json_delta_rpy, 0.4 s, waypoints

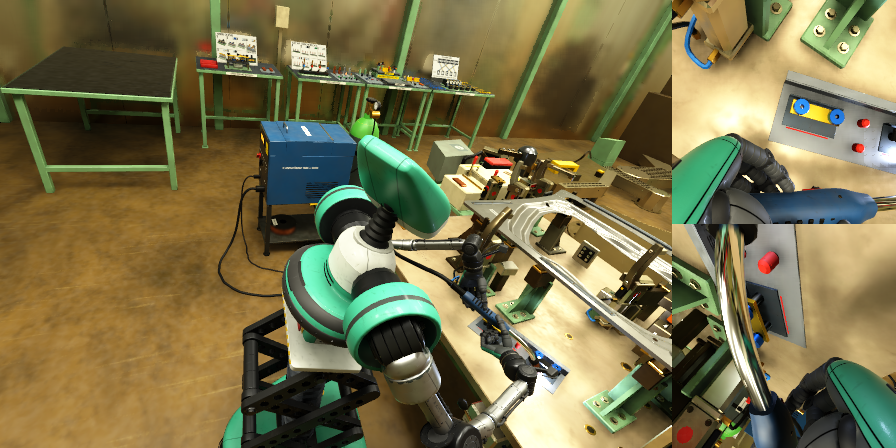R 577 2 817, 13 91 39, 9 38 -92, 22, tips 14 22 124, 14 74 125, 6 45 63, -10 42 56, -22 42 51. L 552 48 839, 9 -79 -60, -33 -59 73, 27, tips 15 -27 124, 21 -69 125, 3 -69 126, -13 -67 122, -28 -66 109. Base. Camera -218 -621 1631, 25 80 -55, 97 -20 15

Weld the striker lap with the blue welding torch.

{"right": {"position": {"x": -1.9, "y": 4.1, "z": -0.6}, "rotation": {"roll": -0.2, "pitch": 0.1, "yaw": 0.1}, "grip": 0.07, "thumb": {"thumb_x": 4.2, "thumb_y": 36.4, "thumb_z": -13.2}, "index": {"index_x": 4.9, "index_y": -31.2, "index_z": -10.0}, "middle": {"middle_x": 0.0, "middle_y": -0.3, "middle_z": 0.8}, "ring": {"ring_x": 0.3, "ring_y": -0.2, "ring_z": 0.1}, "little": {"little_x": 0.4, "little_y": 0.1, "little_z": 0.1}}, "left": {"position": {"x": -1.8, "y": 4.2, "z": 1.3}, "rotation": {"roll": 0.9, "pitch": 0.7, "yaw": 0.9}, "grip": 0.13, "thumb": {"thumb_x": 7.0, "thumb_y": -32.0, "thumb_z": -12.0}, "index": {"index_x": -1.0, "index_y": 10.0, "index_z": -3.0}, "middle": {"middle_x": 2.0, "middle_y": 20.0, "middle_z": -10.0}, "ring": {"ring_x": 1.3, "ring_y": 4.9, "ring_z": -1.2}, "little": {"little_x": 1.0, "little_y": 3.0, "little_z": -1.0}}}
